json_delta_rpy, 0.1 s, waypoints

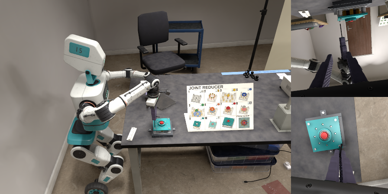R 477 -284 150, 0 0 -100, -33 -94 0, 3. L 461 -54 162, 0 -100 -1, 100 0 0, 36. Base. Camera 451 -1253 990, -2 82 -57, 100 -2 -6

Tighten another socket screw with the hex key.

{"right": {"position": {"x": -0.2, "y": -0.5, "z": -1.4}, "rotation": {"roll": 0.1, "pitch": 0.0, "yaw": 41.1}, "grip": 0.00}, "left": {"position": {"x": 0.0, "y": -0.5, "z": 0.4}, "rotation": {"roll": 0.1, "pitch": -0.1, "yaw": -0.3}}, "base": {"forward": -0.1, "left": 0.0, "turn_left": 0.0}}
